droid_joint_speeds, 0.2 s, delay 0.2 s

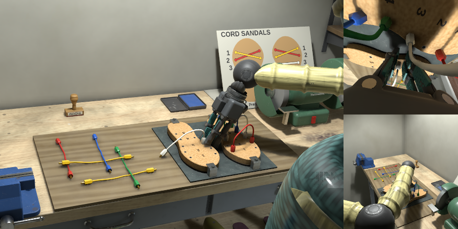R joints 96 68 79 106 107 66 140, 725 -336 903, 11 40 -91, -96 28 1, 19. Torso joints 588. Camera -191 627 1652, 67 -58 -46, -62 -78 8

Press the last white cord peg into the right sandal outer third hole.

[0.08, 0.01, 0.19, 0.00, 0.06, 0.25, 0.07, 0.83, -0.001]
